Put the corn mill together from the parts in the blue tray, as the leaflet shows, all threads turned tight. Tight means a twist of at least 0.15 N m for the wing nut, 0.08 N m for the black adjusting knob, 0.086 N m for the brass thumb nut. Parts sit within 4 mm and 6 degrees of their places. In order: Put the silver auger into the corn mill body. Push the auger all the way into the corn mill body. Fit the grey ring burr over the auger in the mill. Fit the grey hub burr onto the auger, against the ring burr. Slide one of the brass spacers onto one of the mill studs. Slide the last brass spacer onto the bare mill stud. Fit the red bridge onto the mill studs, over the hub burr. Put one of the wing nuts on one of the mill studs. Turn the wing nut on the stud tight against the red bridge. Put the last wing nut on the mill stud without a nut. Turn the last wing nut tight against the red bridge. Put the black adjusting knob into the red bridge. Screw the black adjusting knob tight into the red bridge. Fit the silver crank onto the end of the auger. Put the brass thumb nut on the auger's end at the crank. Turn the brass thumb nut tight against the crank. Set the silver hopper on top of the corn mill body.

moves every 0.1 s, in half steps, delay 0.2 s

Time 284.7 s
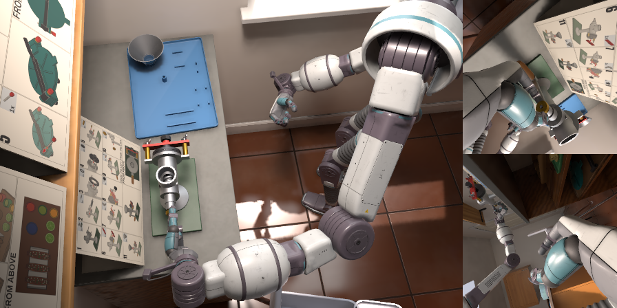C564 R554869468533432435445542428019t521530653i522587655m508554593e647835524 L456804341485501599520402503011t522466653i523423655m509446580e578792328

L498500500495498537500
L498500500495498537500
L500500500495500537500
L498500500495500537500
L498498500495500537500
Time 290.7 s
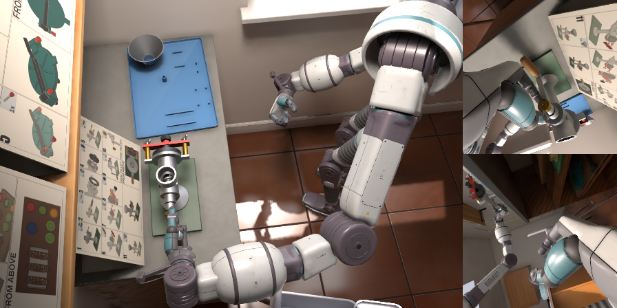C564 R554869468533432435445542428019t521530653i522587655m508554593e647834524 L457803341485500599492400499009t523463653i523422655m509444579e574781321

L500498500500502502500t502476492i505528489
L500498500498502514500
L500500500496500529500
L502500500495498535500
L500500500495500537500
L500500500497500537500
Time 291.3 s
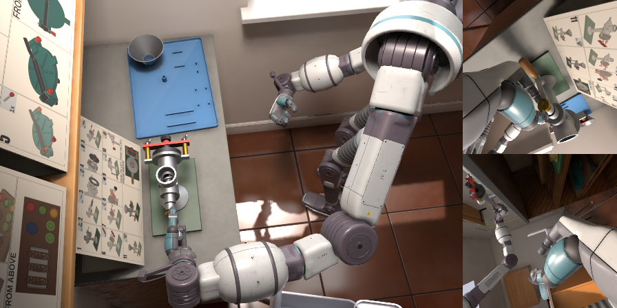C564 R554869468533432435445542428019t521530653i522587655m508554593e647834524 L457803341485501599506400502009t523462653i523422655m509444579e578785322

L500500500497500537500
L500500502495498535500
L500498502495498535500
L500498502495500537500
L500500500497500537500
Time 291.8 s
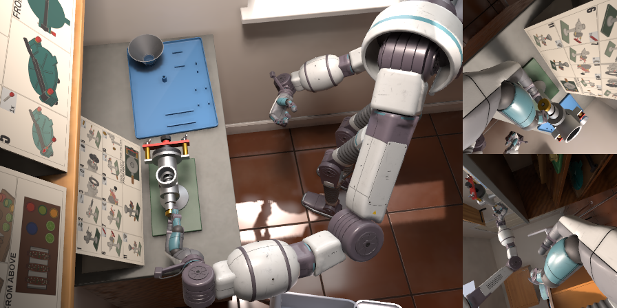C564 R554869468533432435445542428019t521530653i522587655m508554593e647834524 L457803341485501599537407506009t523462653i523422655m509444579e585794328

L500500500497500537500
L500498502495500537500t499477493
L498498502495500537500
L498498502497498537500
L500498502497500537500
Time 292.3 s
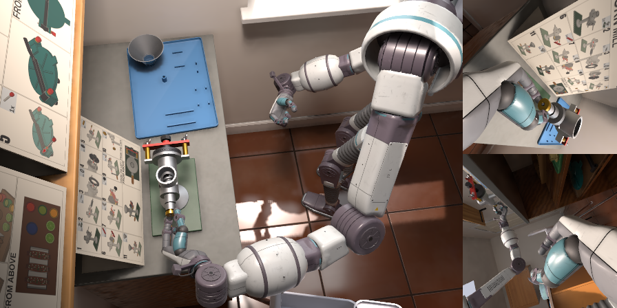C564 R554869468533432435445542428019t521530653i522587655m508554593e647834524 L457804341485501599565424510008t524462653i523422655m509444579e588802335

L500498502495500537500
L500498502495500535500
L498494500497500537500
L498492500497500537500
L498492500495500537500
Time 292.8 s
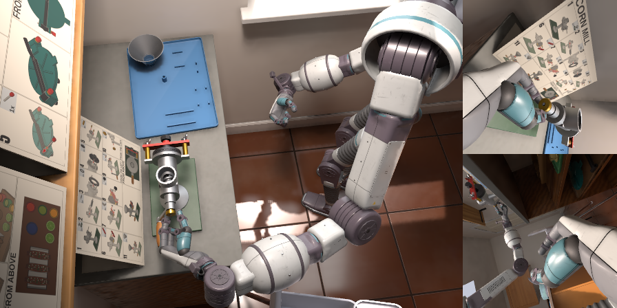C564 R554869468533432435445542428019t521530653i522587655m508554593e647835524 L457805341485500599587452513005t520459652i524423654m509444579e588810345

L500490502495500537500
L500490502496500539500t504481494i505527490
L500490502496500539500t504479492i505526490
L500486502497500537500
L502484502499500522500
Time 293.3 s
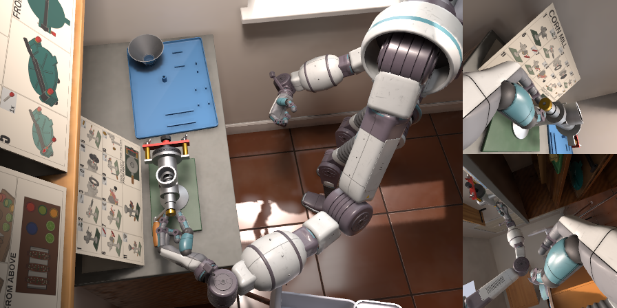C564 R554869468533432435445543428019t521530653i522587655m508554593e647835524 L456806341485501599597482515000t518455651i524425654m509444579e585816354

L504484501499500510500
hold
hold
hold
L505494503500500500500
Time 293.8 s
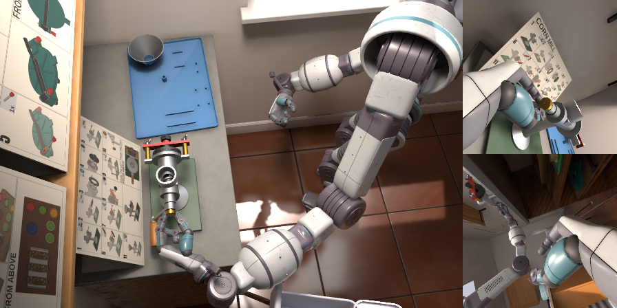C564 R554869468533432435445543428019t521530653i522587655m508554593e647834524 L456806341485500599598491515000t518455651i524425654m509444579e583817356

hold
hold
hold
hold
Lt506488496i503521492
hold
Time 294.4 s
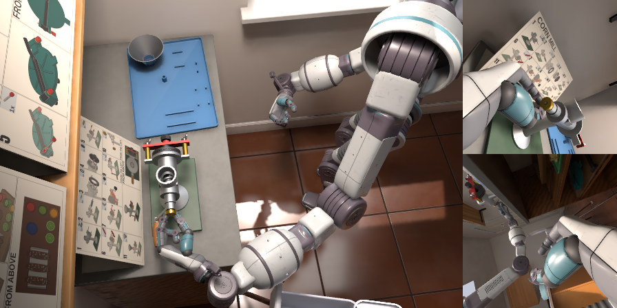C564 R554869468533432435445543428019t521530653i522587655m508554593e647834524 L455807341485501599598490515000t518450649i525428653m509444579e583817356

hold
Lt506491497i503519492
Lt506500500i502510496m500500502
Lt505513503i500495500m500500506
Lt504520504i498487501m499501512
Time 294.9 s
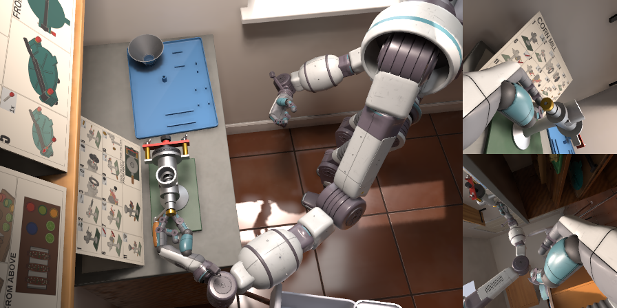C564 R554869468533432435445543428019t521530653i522587655m508554593e647834524 L455806341485500599598491515000t517451649i524427653m509444580e583817356

Lt505520504i498487501m499501510
Lt505514502i498490501
Lt502504501i500496501m500500502
Lt500499500i500501500m500500502
L498500500
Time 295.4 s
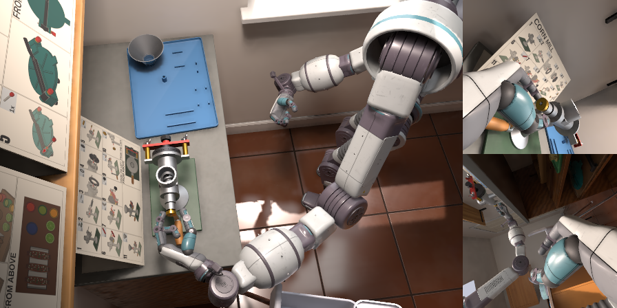C564 R555869468533432435445542428019t521530653i522587655m508554593e647834524 L456805342485500599598491515025t522473654i522411655m508445591e583817356

L496484501500500502500
L494476499503500492500
L498484498508500454500
L502498500513500419500
L504500499514500403500
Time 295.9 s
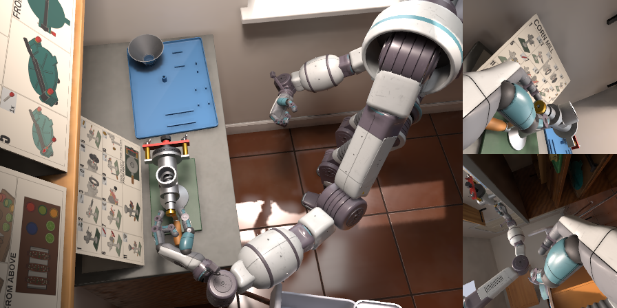C564 R554869468533432435445542428019t521530653i522587655m508554593e647834524 L455802341485500599597478514021t522471653i522413655m508445593e584815352

L504502499514500401500
L502502500512500401500
L500504500512500399500
L500502500514500399500
L502500498511502411500
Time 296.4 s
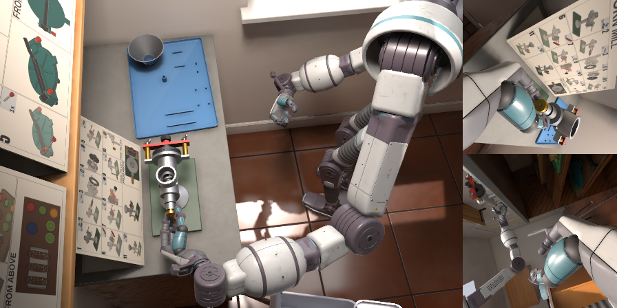C564 R554869468533432435445542428019t521530653i522587655m508554593e647834524 L456803342485500599535406505021t522471653i522413655m508445593e585795329

L500498498507502449500
hold
hold
L502498500
hold
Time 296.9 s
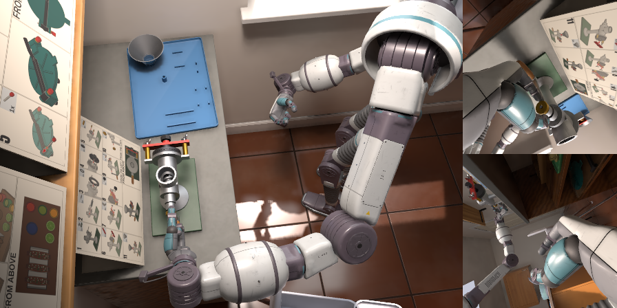C564 R554869468533432435445542428019t521530653i522587655m508554593e647834524 L456803341485500599504400500021t522471653i522413655m508445593e576784322

hold
L498502500
hold
hold
hold
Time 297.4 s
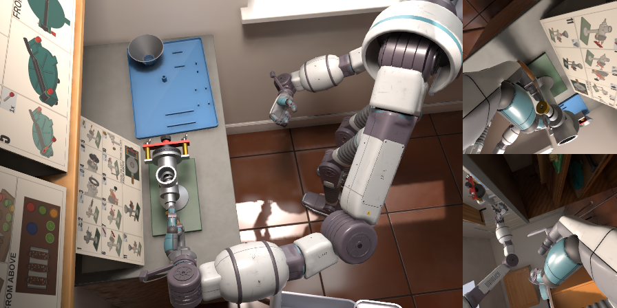C564 R554869468533432435445542428019t521530653i522587655m508554593e647834524 L456804341485500599504400501021t522471653i522413655m508445593e576784322

L500498502t499497500i500503500
L500496502t500495500i501505500
Lt500495500i501505500
L500498500t500499500i501505500
Lt500501500i500505500
Li500505500
Lt500494499i500505499
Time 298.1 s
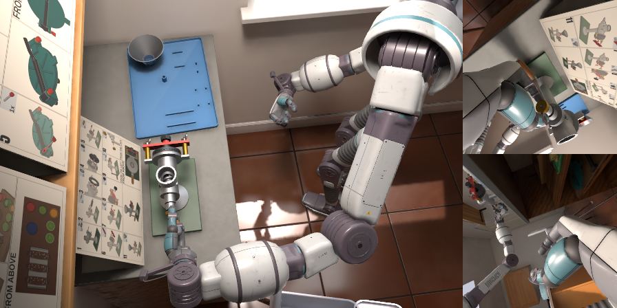C564 R554869468533432435445542428019t521530653i522587655m508554593e647834524 L456803342485500599504400501015t521468653i523420655m508445593e576784322

Lt501483496i502514495m500500497
Lt502474492i504523491m500501496
Lt503474492i505525491m500500496
L500500498498500502500t503474492m500500496
L498500498498500514500i504525491m500500496
L498498498496500527500m500500496
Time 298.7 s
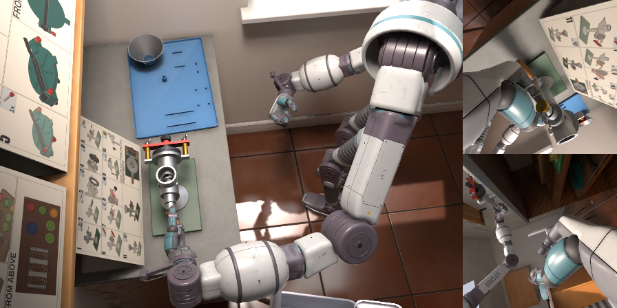C564 R554869468533432435445542428019t521530653i522587655m508554593e647834524 L457803342485500599504400501011t521465653i526422655m508445588e576784322

L498498498495500535500m500500496
L498498500495500537500
L498498500495498537500i503526490m500500496
L498496500495498537500
L498496500495500537500
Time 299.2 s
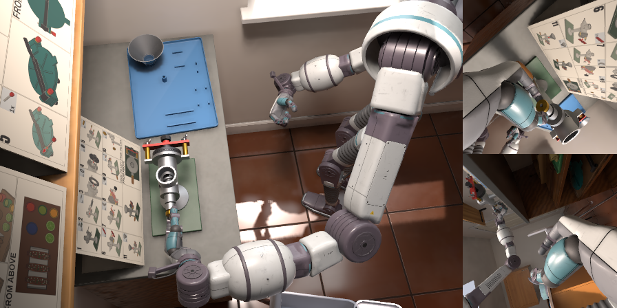C564 R554869468533432435445542428019t521530653i522587655m508554593e647834524 L456803342486501599529405505010t521464653i525421655m508445582e582791326

L498498500497500537500t503476492i504525491m500499498
L498496500497500537500
L498494500496498539500i505526490
L498494500496498539500
L496494501495500537500
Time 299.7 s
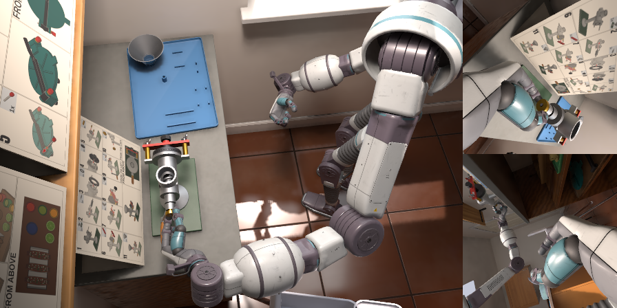C564 R554869468533432435445542428019t521530653i522587655m508554593e647834524 L456803341486501599558419509009t522462652i523421655m508444579e587800333

L496492501497500537500
L496492501498500539500
L496490501496500539500
L496490501496500539500
L498488500498500539500
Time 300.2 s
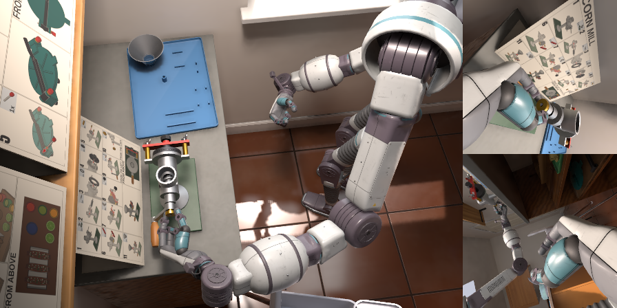C564 R554869468533432435445542428019t521530653i522587655m508554593e647834524 L456804341485501599583446513009t523462652i524421655m508444578e588808342

L498488500498500539500
L498488500496500539500
L498488502496500539500
L498486502496500539500
L498486502497500537500
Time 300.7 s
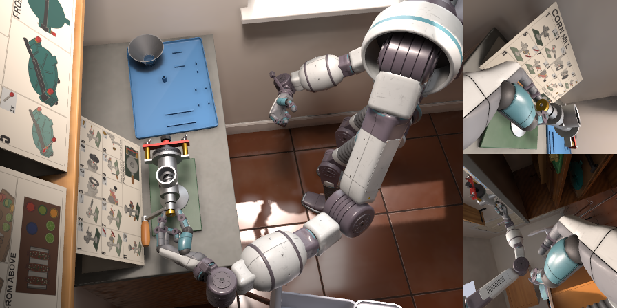C564 R554869468533432435445542428019t521530653i522587655m508554593e647834524 L456804341485501599596476515010t523462652i524420655m508444578e585815352

L500486502498500527500
hold
hold
Lt503475492i503526491
hold
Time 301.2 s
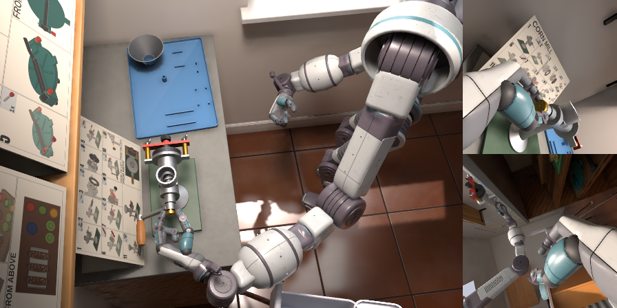C564 R554869468533432435445542428019t521530653i522587655m508554593e647834524 L455802341484500599599493516010t521463652i525422654m508444578e582817356

L500506500
hold
hold
hold
hold
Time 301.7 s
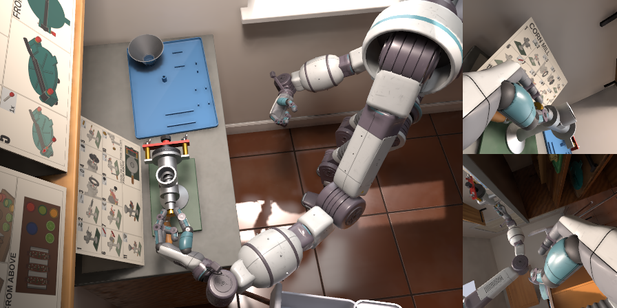C564 R554869468533432435445542428019t521530653i522587655m508554593e647834524 L455801341484500599599494516006t525460652i524423654m508444578e582816356

hold
L500502498500500500500
Lt498479493
L500504500t497478492i504524491
hold
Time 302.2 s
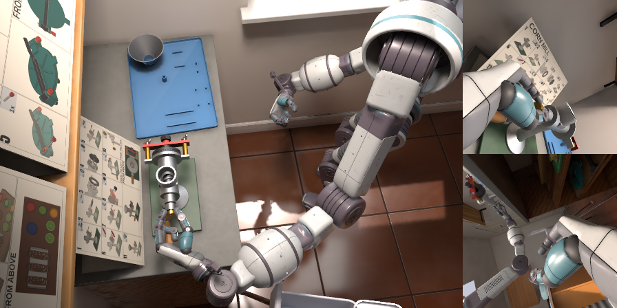C564 R554869468533432435445542428019t521530653i522587655m508554593e647834524 L455800341484500599599494516004t525459652i524425654m508444578e582816356

hold
Lt498479493i503519493
hold
hold
L500518500503502481500t499490497i502509497
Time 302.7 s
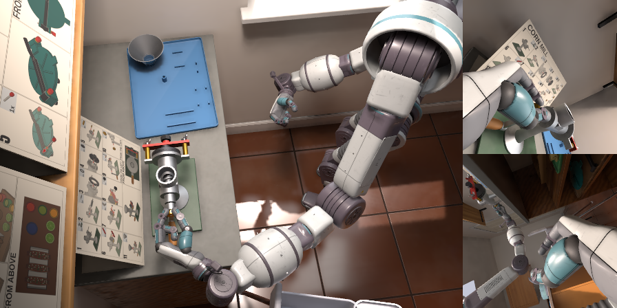C564 R555869468533432435445542428019t521530653i522587655m508554593e647834524 L455799341484500599599495516000t524455651i525430653m508444578e581816356

L502522502506502469500t500501500i500500499
L502522502502502473500
L502518502500500488500t499501499i499501499
Li499502499
Lt497502500i499501500
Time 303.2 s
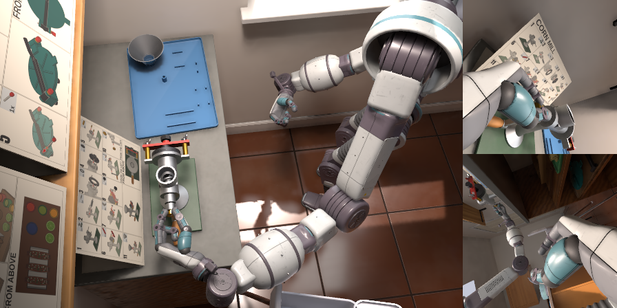C564 R555869468533432435445542428019t521530653i522587655m508554593e647834524 L455800341485500599597481515001t526457651i525427653m508444578e583815352

Lt497505500i499497500m500500501
Lt495513501i498489500m500500502
Lt494515502i497487501m500501509
Li497488501m500500507
Lt499503501i499495501m500500508
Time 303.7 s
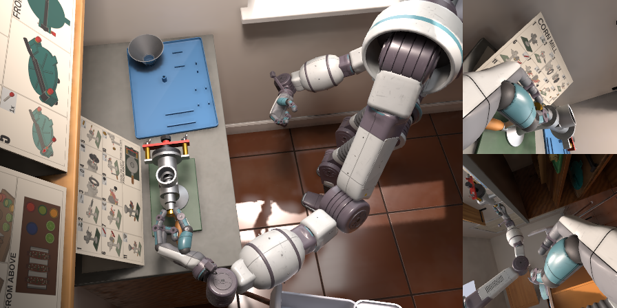C564 R554869468533432435445542428019t521530653i522587655m508554593e648835524 L455802341484500599597480515018t522469652i523416654m508445582e584815353

L500502500499502496500t501495500i500501500m500500507
L502504500502500486500t501492500i501506500m500501506
L502506500504500473500i501509500
L502506500505500465500t500496500i501506500
L502504500505500465500t500496500i500505500
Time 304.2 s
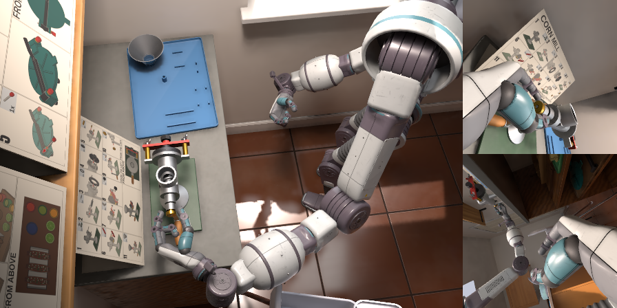C564 R554869468533432435445542428019t521530653i522587655m508554593e647834524 L456802341485500599594470514015t521467653i523416655m509446593e586814350

L502504500505500465500i500499500
L502502502503500467500t500500499i500502500
L500500500501500480500t500497499i501506499m500500498
Lt501493498i502511497m500501496
Lt501491498i502511497
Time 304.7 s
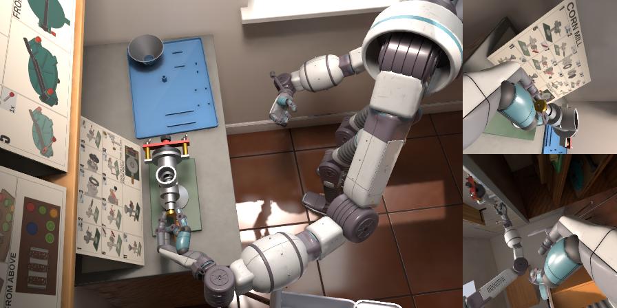C564 R554869468533432435445542428019t521530653i522587655m508554593e647834524 L456803341485500599582445513012t521464653i523418655m509446592e588808342

Lt501490498i501511497m500500496
L502500500499500508500i501510498m500500496
L502500500498500514500m500500496
L502500500497500519500t501491498m500500496
L500500500497500519500
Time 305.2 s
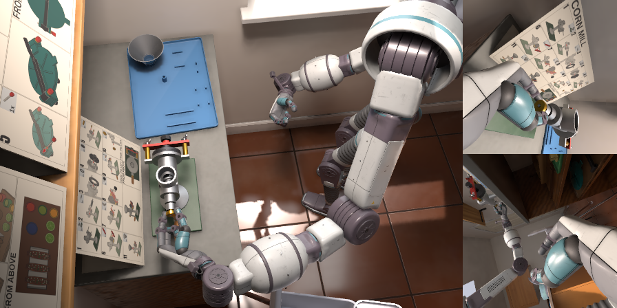C564 R554869468533432435445542428019t521530653i522587655m508554593e647834524 L456803341485500599585449513010t522463653i523419655m509446586e588809343

Lt500492498i501511497m500500496
L500500500501500504500
Lm500499497
hold
hold
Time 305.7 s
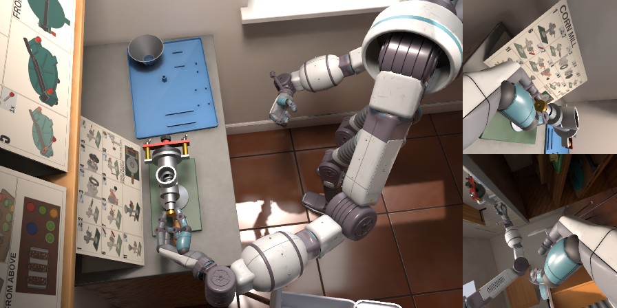C564 R554869468533432435445542428019t521530653i522587655m508554593e647834524 L456803341485500599589456514010t523463653i523419655m509446581e587811346

Lt499491498m500499499
L502498500
hold
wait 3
L500498500499500508500
L500498500498500514500
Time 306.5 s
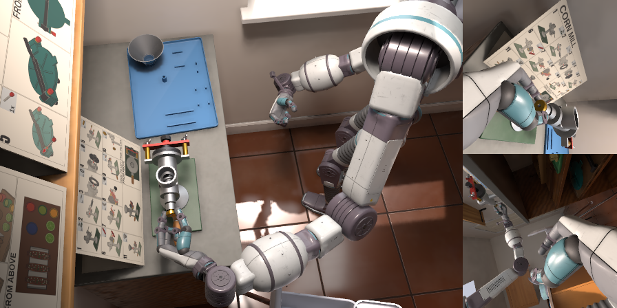C564 R554869468533432435445542428019t521530653i522587655m508554593e647834524 L456803341485500599589456514011t522463653i523419655m509444579e587811346

L500500500498500512500
hold
hold
hold
hold
